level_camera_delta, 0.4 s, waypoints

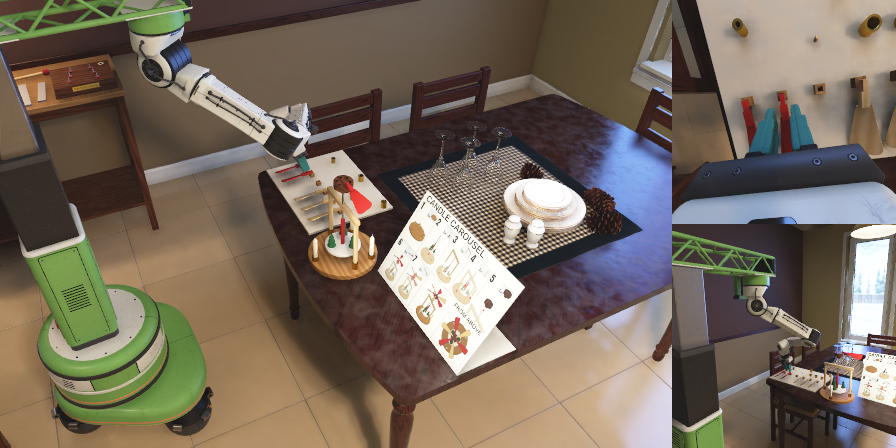R -117 1199 1724, 29 94 15, 44 0 -90, 21. Base. Camera 1264, 0 65 76, 100 0 0

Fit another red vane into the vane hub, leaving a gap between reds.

R510528504499501500500 B500500500
